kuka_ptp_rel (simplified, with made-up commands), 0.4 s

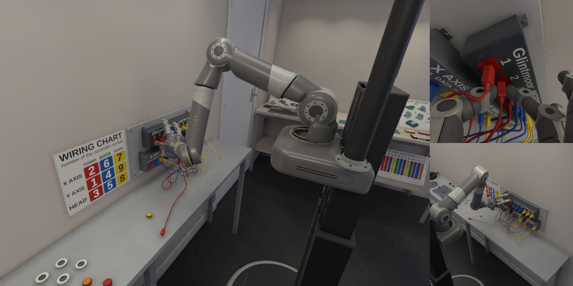R joints 3 64 22 114 74 -110 42, 703 -5 1062, 85 -50 -16, -8 -43 90, 7, tips 0 -17 174, 30 96 176, 0 14 177, -30 95 176. Torso joints 952. Base. Camera 68 831 1523, 36 -84 -41, -91 -42 6

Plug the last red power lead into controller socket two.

PTP_REL {A1 -0.32, A2 -0.34, A3 -0.15, A4 0.89, A5 0.85, A6 -0.59, A7 0.84}
GRIP(0.0)
